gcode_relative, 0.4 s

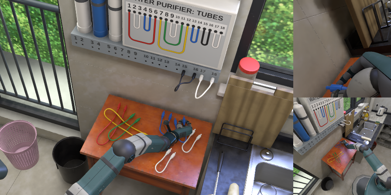R 833 -236 30, 86 32 -40, 33 -94 -4, 3, tips 15 34 125, 16 59 126, 7 45 63. Base. Camera -333 -455 1649, 59 22 -78, 40 -91 4

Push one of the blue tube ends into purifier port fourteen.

G91 G1 X-4.8 Y0.1 Z10.0 A-0.9 B-0.6 C-0.1 S0.0
M100 (thumb) 1.0 2.0 -1.0
M100 (index) 1.0 -1.0 -1.0
M100 (middle) 0.0 -0.1 -1.0
